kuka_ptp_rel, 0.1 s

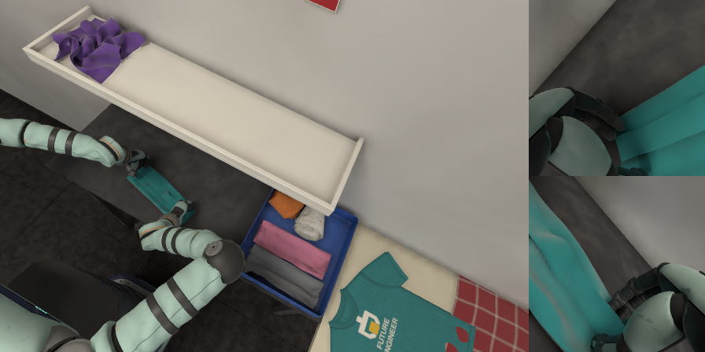R joints 96 47 -116 120 42 -81 147, 491 -115 817, 20 1 -98, 98 4 20, 24, tips 13 22 104, 18 58 106, 4 58 105. L joints 84 45 -84 93 83 -79 100, 547 105 830, -24 -1 -97, -97 -6 24, 43, tips 13 -12 104, 18 -67 105, 3 -67 105. Torso joints 217. Base. Camera 272 -413 1776, 45 11 -89, 45 -89 12

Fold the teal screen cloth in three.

R: PTP_REL {A1 1.31, A2 0.12, A3 0.03, A4 -0.72, A5 3.15, A6 2.89, A7 -3.13}
R: GRIP(30.7)
R: SET_thumb({thumb_x 0.0, thumb_y -1.6, thumb_z 0.2})
R: SET_index({index_x 0.0, index_y 1.5, index_z 0.8})
